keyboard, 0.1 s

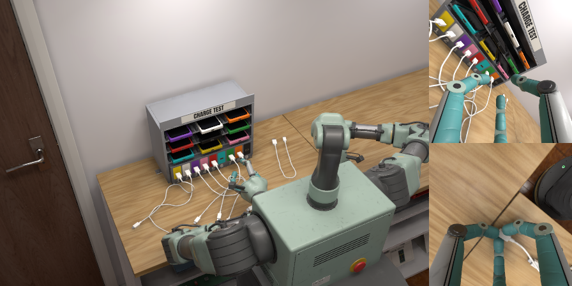R 397 1250 1231, 18 98 3, -84 17 -52, 10, tips 0 -11 129, 13 4 132, -13 4 132. L 56 1112 1136, -29 9 95, 1 -99 10, 44, tips 0 30 147, 26 -15 147, -26 -15 147. Base. Camera 1253, -2 66 75, 100 3 0

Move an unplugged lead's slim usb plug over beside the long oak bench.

R> a1 r2 w3 x10
